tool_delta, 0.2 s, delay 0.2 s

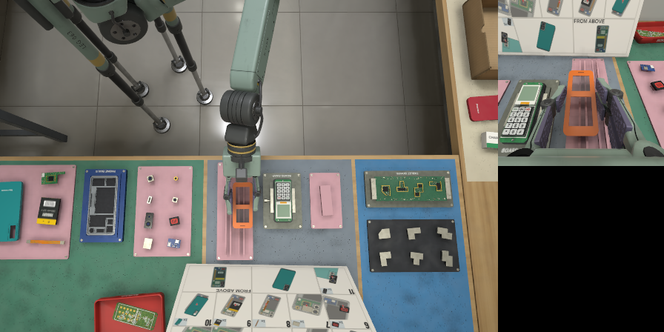R -13 712 8, 0 61 -79, -100 0 0, 49. Base. Camera 775, 0 99 14, 100 0 0

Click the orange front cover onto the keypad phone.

R495411492500500500493 B500500500
